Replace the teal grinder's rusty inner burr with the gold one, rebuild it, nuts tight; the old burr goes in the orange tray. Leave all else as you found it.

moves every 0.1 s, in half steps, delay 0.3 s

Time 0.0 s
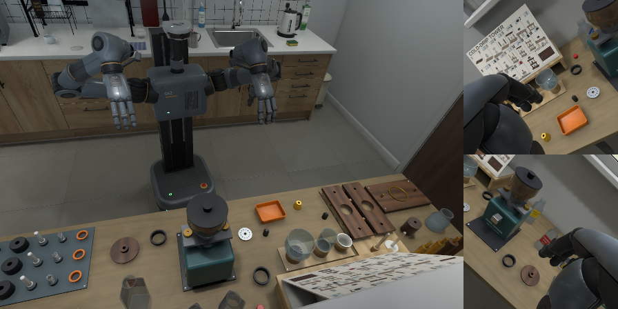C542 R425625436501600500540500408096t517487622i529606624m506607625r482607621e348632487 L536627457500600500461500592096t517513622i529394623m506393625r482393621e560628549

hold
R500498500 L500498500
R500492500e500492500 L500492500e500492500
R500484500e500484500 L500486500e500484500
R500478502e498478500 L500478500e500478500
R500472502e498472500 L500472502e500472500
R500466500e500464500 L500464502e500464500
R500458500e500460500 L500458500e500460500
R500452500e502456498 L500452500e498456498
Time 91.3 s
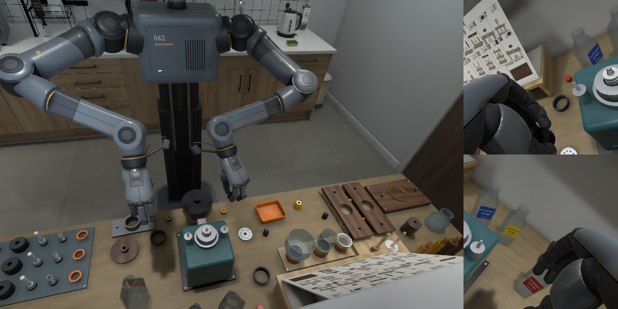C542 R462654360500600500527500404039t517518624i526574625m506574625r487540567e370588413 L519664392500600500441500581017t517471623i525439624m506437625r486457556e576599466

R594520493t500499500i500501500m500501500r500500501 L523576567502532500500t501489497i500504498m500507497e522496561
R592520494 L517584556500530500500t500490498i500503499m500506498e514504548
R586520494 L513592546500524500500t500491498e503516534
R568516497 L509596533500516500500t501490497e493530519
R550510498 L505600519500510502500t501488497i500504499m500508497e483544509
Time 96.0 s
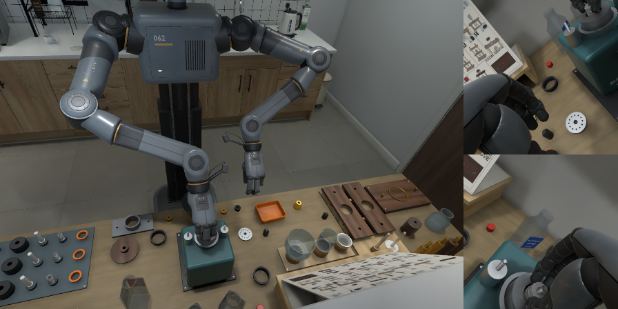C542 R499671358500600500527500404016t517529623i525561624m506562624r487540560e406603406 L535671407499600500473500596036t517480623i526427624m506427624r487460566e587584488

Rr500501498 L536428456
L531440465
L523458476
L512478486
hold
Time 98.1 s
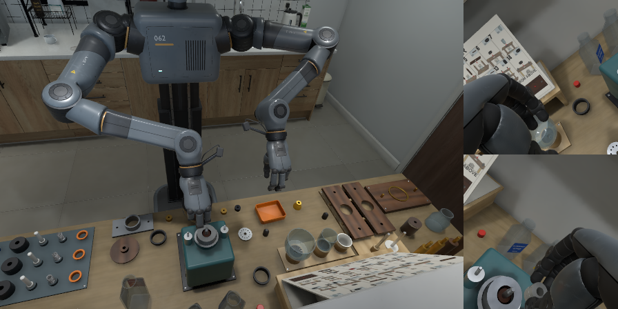C542 R490655359500600500528500404016t517529623i525561624m506562624r487542557e394595404 L547649393499600500473500596036t517480623i526427624m506427624r487460566e589571488

R397500514t501508497i500496499e409474541
R397500514t501509497m500495498e412468546
R395502515t500507498i500497499m500496498e417464552
R395502517i500496499m500495498e426458554
R396508519t500506499i500497499m500496498
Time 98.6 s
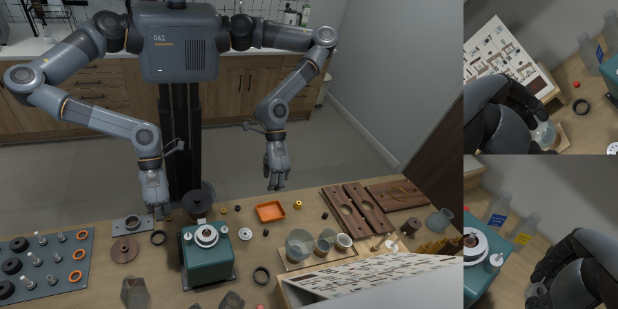C542 R461655363500600500527500404016t517530623i525561624m506562625r486543557e369588414 L546649393499600500473500596036t517480623i526427624m506427624r487460566e589570488

R398518520t500505500m500497499
R404532523t500505499
R411544526i500498500
R418556529
R422564531
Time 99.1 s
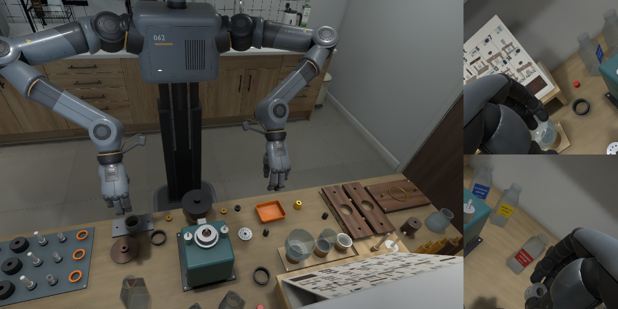C542 R433659368500600500527500404016t517529623i525561624m506562624r486543557e350578430 L546649393499600500473500596036t517480623i526427624m506427624r487460566e589570488

R426570530
R430574531
R436578528
R445584525e496532515
R460594518e503552508
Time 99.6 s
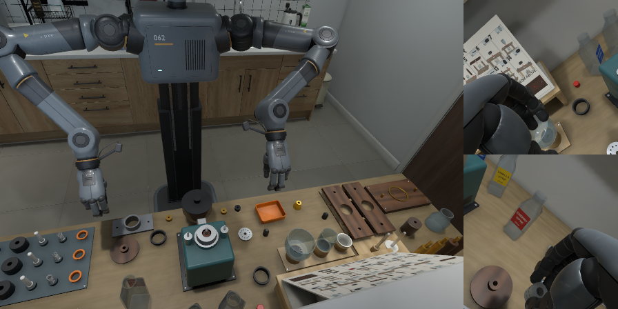C542 R412676376500600500528500404016t517529623i525561625m506562624r486543557e344577441 L546649393499600500473500596036t517480623i526427624m506427624r487460566e589570488

R476600512e509570507
R489600506e515580508
R496596503t501507498m500496498e521580507
R500576502t501508498i500496499m500495498
R502554502t501509498
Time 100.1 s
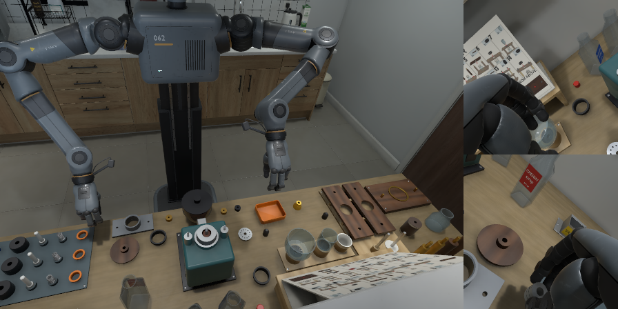C542 R402702380500600500528500404016t517529623i525561625m506562624r486543557e345592444 L546649393500600500473500596036t517480623i526427624m506427624r487460566e589570488

R500534500
R500522502
R500510500t501508498
R500504500
hold
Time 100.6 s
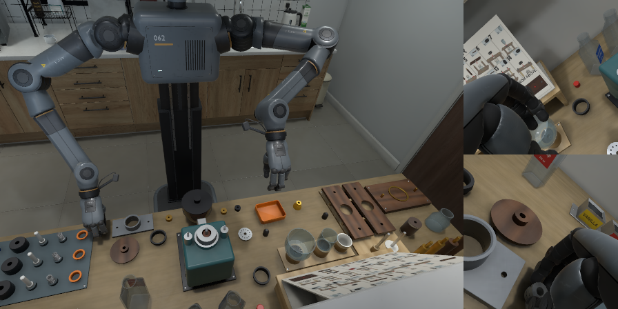C542 R402716381500600500527500404015t517530623i525561625m506562624r486543557e349605446 L546649393499600500473500596036t517480623i526427624m506427624r487460566e589570488

hold
Rt501506499i500497499m500497499
R500500500t500502500i500499500m500499500
Rt500499500i500501500m500501500
Rt500499500i500502500
Rt500498500i500502500m500502500
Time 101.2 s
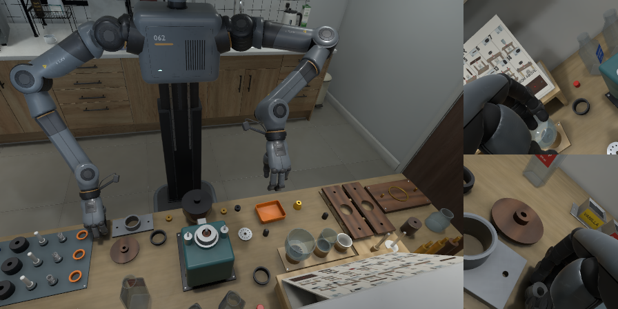C542 R402716380500600500527500404016t517529623i525561625m506562624r486543557e349605446 L546649393499600500473500596036t517480623i526427624m506427624r487460566e589571488

Rt500498500i500503500m500503500
Rt500494500i501507500m500507500r500499501
R500498500t500489500i501513500m500512500r500499505
R500486500t500485500i502516500m500515500r500497507
R500470500t500483500i502518500m500517500r500498507
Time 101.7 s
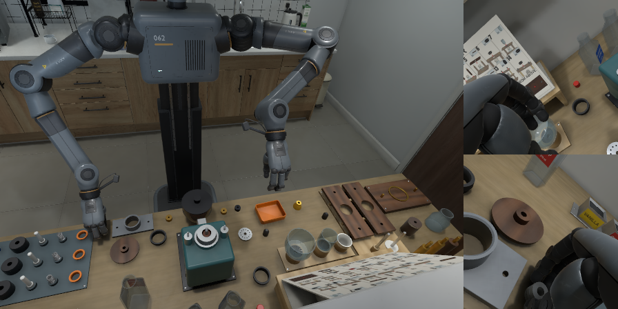C542 R402716380500600500527500404022t517526623i525564625m506565624r486543557e349605446 L546649393499600500473500596036t517480623i526427624m506427624r487460566e589571488

R498452500t500483500i502517500m500517500r500499505
R500434500t500490500i501511500
R500414498e478422489
R504400497r500500501e480410489
R519396491
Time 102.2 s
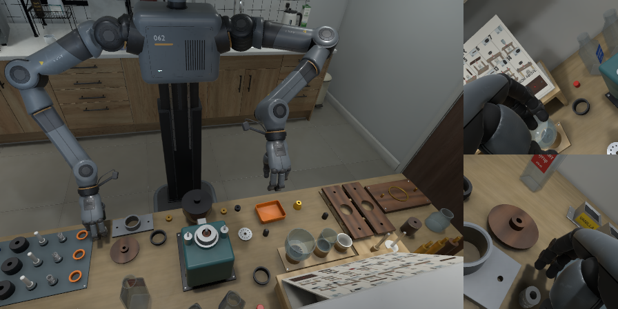C542 R402708381500600500527500404069t517504624i527589625m506589625r487540566e346597445 L546649393500600500473500596036t517480623i526427624m506427624r487460566e589571488

R538402484
R555414475
R568424469
R576430466
R581436463
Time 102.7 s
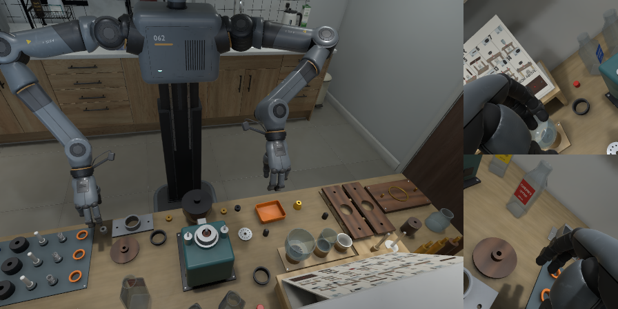C542 R408682378500600500527500404074t517502624i528592625m506592624r487540567e344578442 L546649393500600500473500596036t517480623i526427624m506427624r487460566e589571488

R588444466
R592452469e540520443
R599464472e549526438
R603476476
R606490479
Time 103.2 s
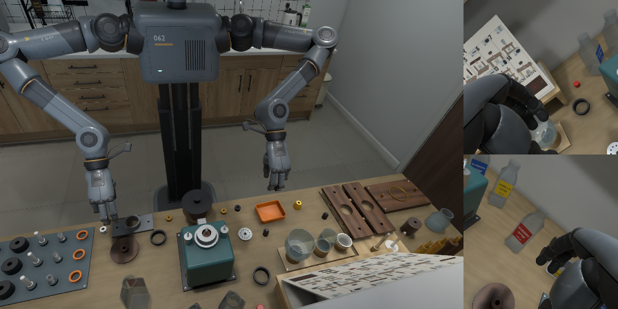C542 R430665369500600501527500404074t517502624i528592625m506592624r487540567e351580430 L546649393500600500473500596036t517480623i526427624m506427624r487460566e589571488

R607498483
R607502483e581540447
R609504485e588536452
R607504485e591532459
R607504485e596526465
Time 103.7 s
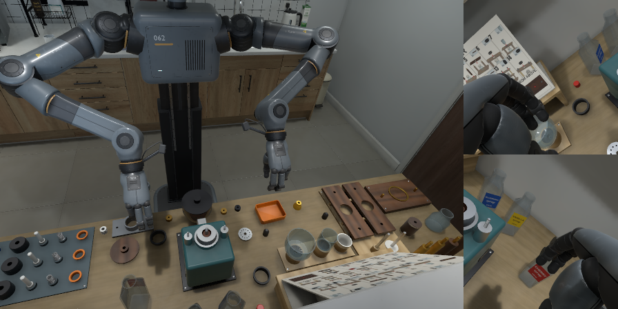C542 R458661364500600501527501404074t517502624i528592625m506592624r487540567e370592414 L546649393500600500473500596036t517480623i526427624m506427624r487460566e589571488

R607504487e597520471
R603504488e596518479
R583502489e579512487
R562502492e560510495
R530500495e530504497
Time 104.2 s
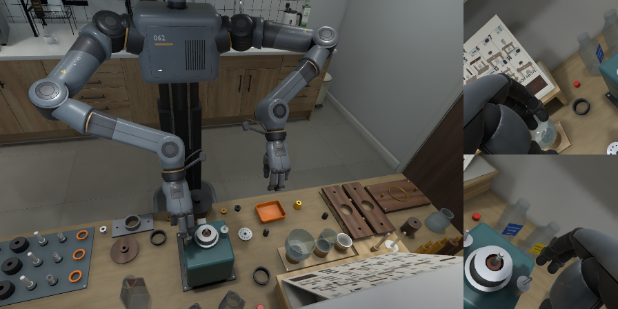C542 R488662360500600501527501404074t517502624i528592625m506592624r487540567e397598405 L546649393500600500473500596036t517480623i526427624m506427624r487460566e589571488

R508498499
hold
hold
hold
hold
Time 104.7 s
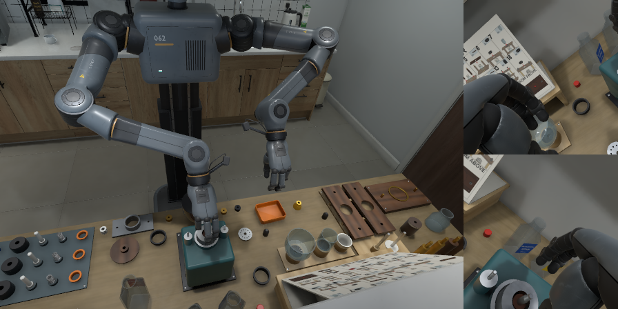C542 R499662358500600501527501404074t517502624i528592625m506592624r487540567e405599404 L546649393499600500473500596036t517480623i526427624m506427624r487460566e589571488

R500528500500502500500
R498554500
R498560502
R500550500498500498500
R500528500
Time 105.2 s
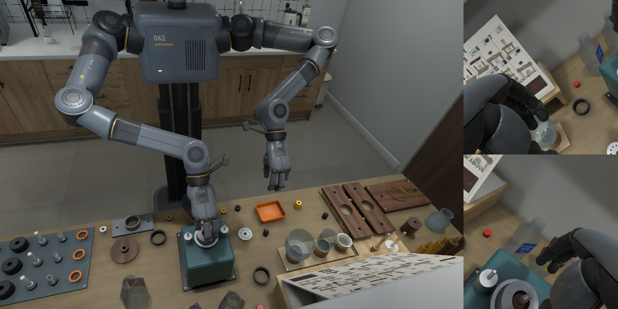C542 R499667358500600501527501404074t517502624i528592625m506592624r487540567e406602405 L546649393499600500473500596036t517480623i526427624m506427624r487460566e589571488

R500510502
hold
hold
Rt500503500i500498500m500497500
Rt500505500i500496500m500495500
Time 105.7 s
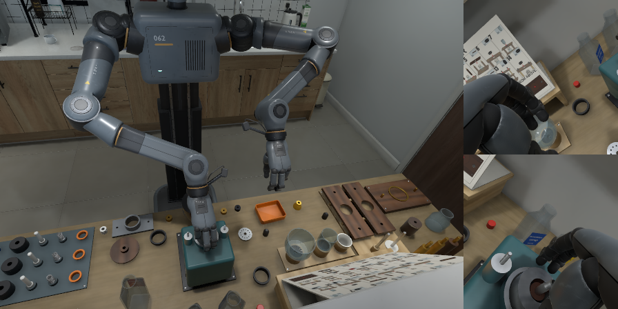C542 R499675358500600500526500404074t517502624i528592625m506592624r487540567e407606407 L546649393499600500473500596036t517480623i526427624m506427624r487460566e589571488

Rt500505500m500495500
Rt500505500i500496500m500495500
Rt500505500i500496500m500495500
Rt500505500i500496500m500495500
Rt500505500i500496500m500495500
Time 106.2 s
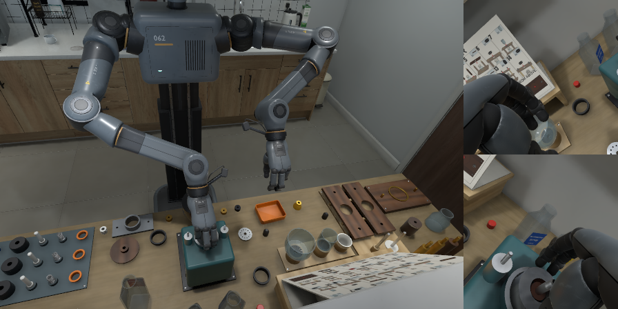C542 R499675358500600500527500404064t517507624i527588625m506587624r487540567e407606407 L546649393499600500473500596036t517480623i526427624m506427624r487460566e589571488

Rt500504500i500496500m500495500
Rt500499500i500495500m500499500
Ri500495500
Rt500501500i500500499m500499500
Rt500510499i500498499m500496499r500500499
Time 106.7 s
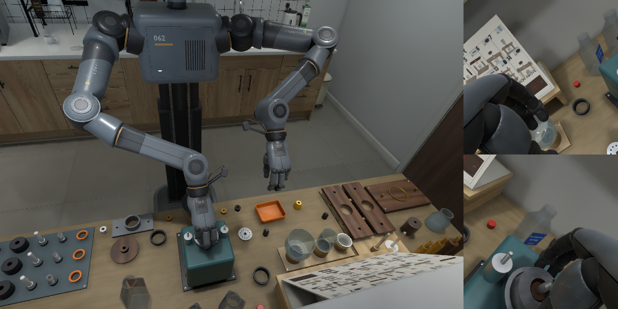C542 R499675358500600500527500404055t517510624i527581625m506582625r487540567e407606407 L546649393499600500473500596036t517480623i526427624m506427624r487460566e589571488

Rt501518498i500494499m500492498r500500497
Rt501521497i499491499m500490498
Rr500500497
Rt501520497i499489499m500489498r500500497
Rr500500497
Rm500489498r500500497
hold
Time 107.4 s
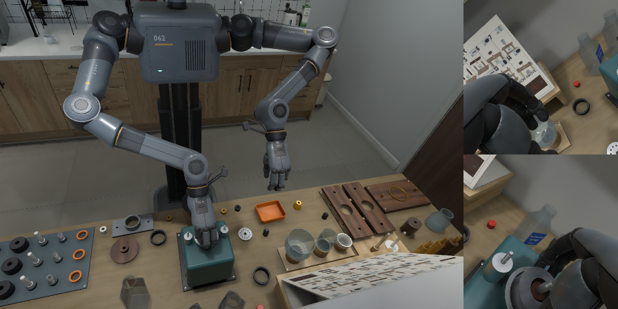C542 R499675358500600500526500404051t517513623i527580624m506581624r487540563e407606407 L546649393499600500473500596036t517480623i526427624m506427624r487460566e589571488

R498498500r500501497 Li500501500
R498490500 Lt500497500m500502500
R500480500e497484492 Lt500499500m500501500
R500466500t502521497r500501498 Lt500497500m500502500
R500458500 Lt500501500m500499500
R500452500 Lm500499500
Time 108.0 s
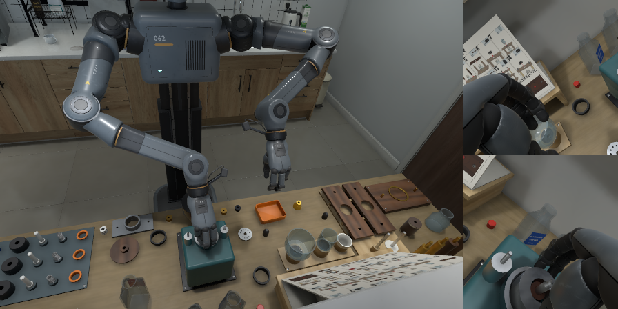C542 R499674358500600500526500404051t517513623i527580624m506580625r487541558e406604407 L546649393499600500473500596034t517478623i526428624m506428624r487460566e589571488

R500452500
R500454502
R500458502
R500460500
R496464501
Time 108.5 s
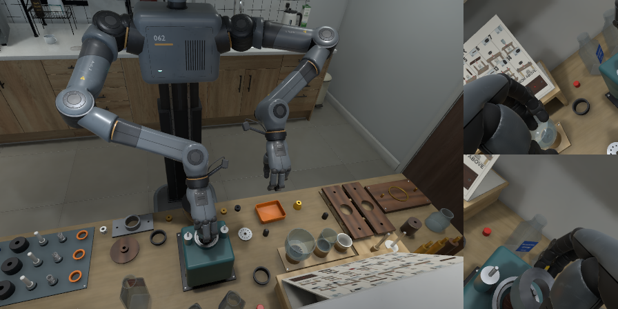C542 R499663358501600500527500404051t517513623i527580624m506580625r487542556e404600405 L546649393499600500473500596035t517479623i526428624m506427624r487460566e589571488

R476470502e475480496
R452474506e451478500 L496500499
R422480508e427482510 L475506486
R400484510e406484521 L451512469
R392488509e403478527 L430518452
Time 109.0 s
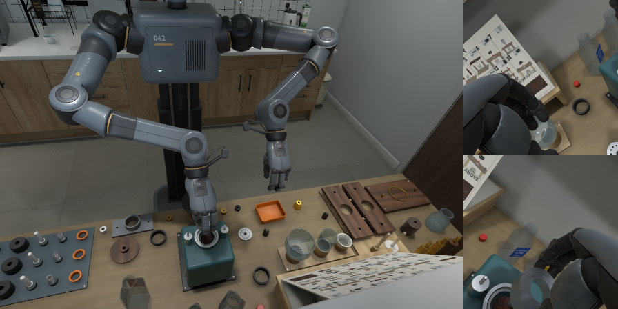C542 R496654358500600499527499404051t517513623i527580624m506580625r487542556e398595404 L546649393499600500473500596035t517479623i526428624m506427624r487460566e589571488

R392490507e404472533 L416522444e466546412
R392488507e409466541 L414524441e457546408
R392488511e412462546 L414524441e450544415
R395488513e419458551 L414524443e443542420
R400488510e430454554 L414524445e437538425
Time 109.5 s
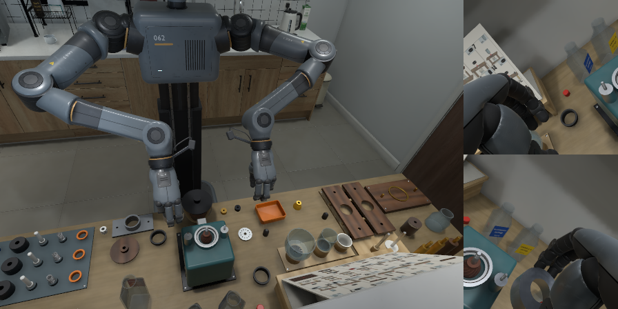C542 R469651360501600499527499404051t517513623i527580624m506580625r487542556e372589412 L530654382500600501473499596035t517479623i526428624m506427624r487460566e582581468

R416490509 L414524443e430534428
R438492508 L418522444e429528436
R470494503 L434518454
R492498499 L453514469
L477506483
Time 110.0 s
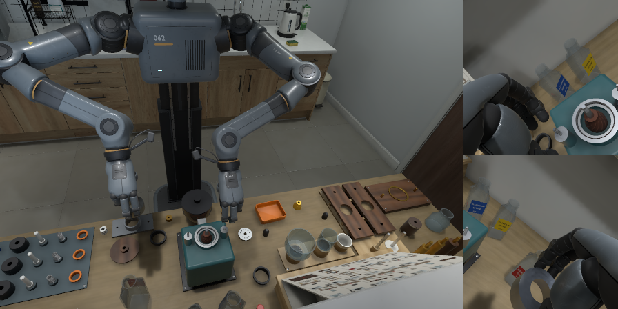C542 R443648363501600499527499404051t517513623i527580624m506580625r487542556e355578425 L507661365500600501473499596035t517479623i526428624m506427624r487460566e564591448

hold
L500498502
R500496502
hold
hold
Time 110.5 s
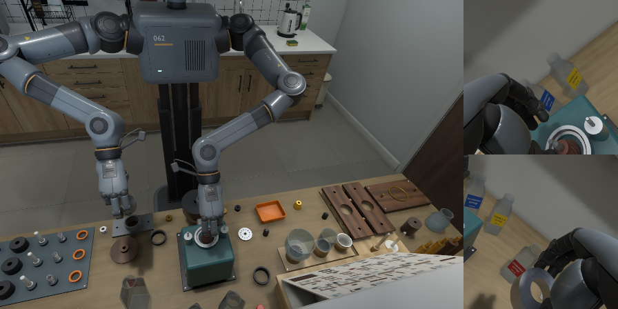C542 R441648363501600500527500404051t517513623i527580624m506580625r487542556e354577425 L498663359500600500473500596035t517479623i526428624m506427624r487460566e558594443

L502530502
L502556502
L502564502
L500554500e484522501
L500530500
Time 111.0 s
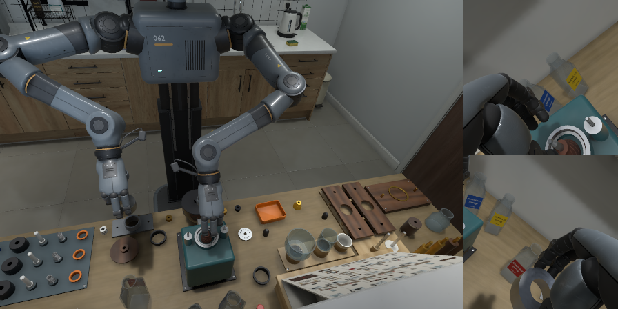C542 R441648363501600500527499404051t517513623i527580624m506580625r487542556e354577425 L498668359500600500473499596035t517479623i526428624m506427624r487460566e556597444

L498510502
hold
hold
hold
hold
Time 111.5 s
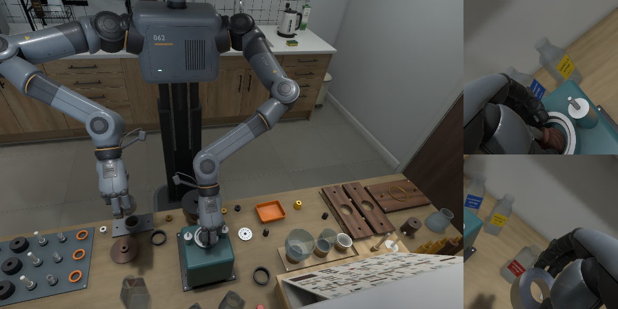C542 R440648363501600500527499404051t517513623i527580624m506580625r487542556e354577425 L498677359500600500473500596035t517479623i526428624m506427624r487460566e554600444

Lt500496500i500504500m500505500
hold
Lt500496500m500505500
Lt500496500i500503500m500505500
Li500503500m500505500
Lt500497500i500503500m500505500
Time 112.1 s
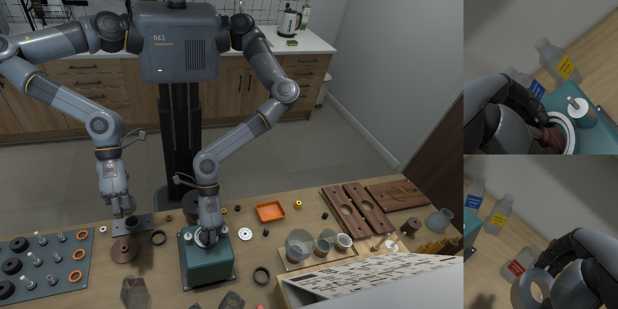C542 R441648363501600500527499404051t517513623i527580624m506580625r487542556e354577425 L498677359500600500473500596027t517475623i525431624m506432624r487460566e554600444

Lt500497500i500503500m500505500
Lt500496500i500503500m500505500
Lt500496500i500503500m500500499
Lt500501500i500503500m500499499
Li500503501
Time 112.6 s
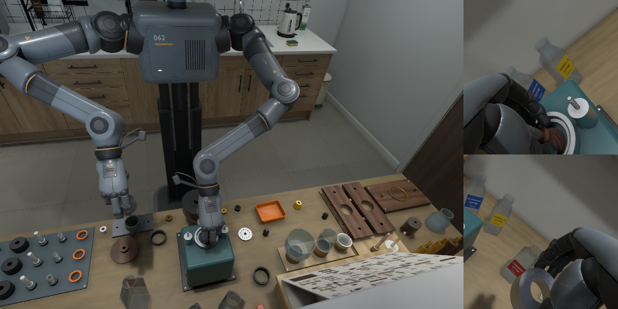C542 R441648363501600500527499404051t517513623i527580624m506580625r487542556e354577425 L498677359500600500473500596018t517471623i525436624m506438625r487460566e554600444

Lt500497499i500499500m500501500
Lt500492498i500502499m500504499r500500499
Lt500491498r500500497
Lt500494499
Lt501494499m500504499r500500497
Lt501492498i500503499r500500497
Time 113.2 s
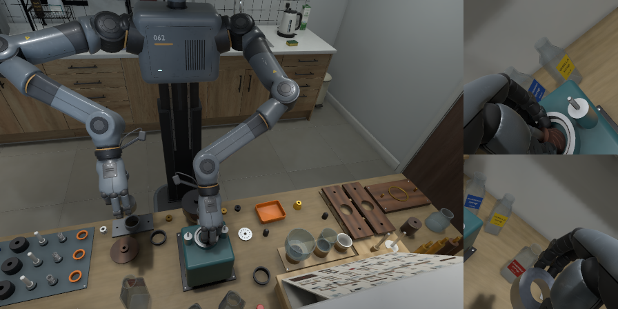C542 R441648363501600500527499404051t517513623i527580624m506580625r487542556e354577425 L498677359500600500473500596016t517470623i525437624m506438624r487460566e554600444

Lm500505498r500500497
Lt501491498i500504499r500500497
L500494500m500506498r500500497
Rt503521497i499491499r500501500 L500486502t501491498
L500472502r500499498
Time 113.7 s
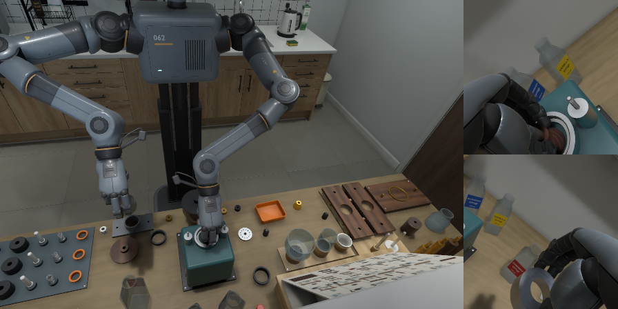C542 R441648363501600500527499404051t517513623i527580624m506580625r487542556e354577425 L498677359500600500473500596015t517469623i525438624m506438625r487460561e554600444

L500458502t501491498
L500450502t501490497i500504499m500506497r500499499
L500448500t501488497i500505499m500507497r500499499
L500446500r500499499e511470494
L500448502r500498499
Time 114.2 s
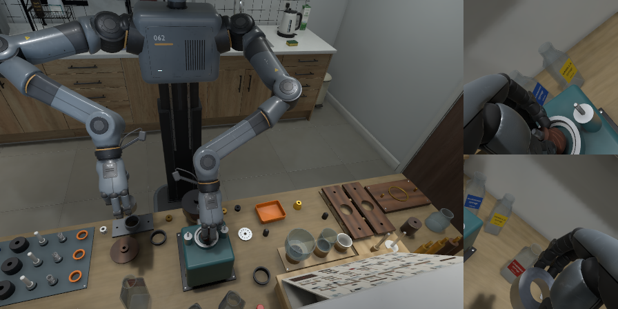C542 R441648363501600500527500404051t518513623i527580624m506580625r486543556e354577425 L498670359500600500473500596014t517469623i525438624m506438625r487459557e557597444

L500452502
L498462502
L511470508
L528476522
L551484541e551482539
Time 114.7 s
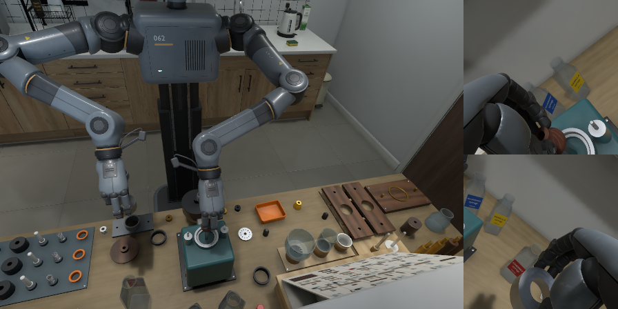C542 R441648363501600500527500404051t518513623i527580624m506580625r486543556e354577425 L498657359500600500473500596014t517468624i525438625m506438625r486457556e559591443

L572492559e566480558
L586498567e570478572
L588500569e565474577
L586500569
L584500570
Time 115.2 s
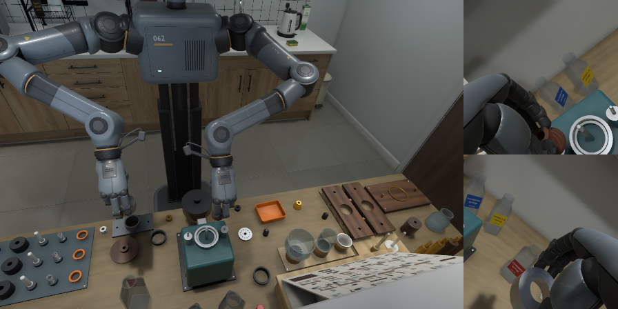C542 R440648363501600500527500404051t518513623i527580624m506580625r486543556e354577425 L511653369500600500473500596014t517468624i525438625m506438625r486457556e573586456

L584506568
L582518568
L577534567
L573550563e517482570
L564566559e511490555
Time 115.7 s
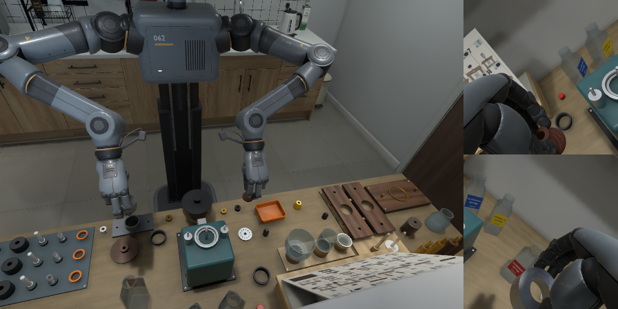C542 R441648363501600500527500404051t518513623i527580624m506580625r486543556e354577425 L534654388499600500473500596014t517468624i525438625m506438625r486457556e587578480

Rt501521497 L555576552
L548582549
L544588548
L539592542500500498500
L532594533
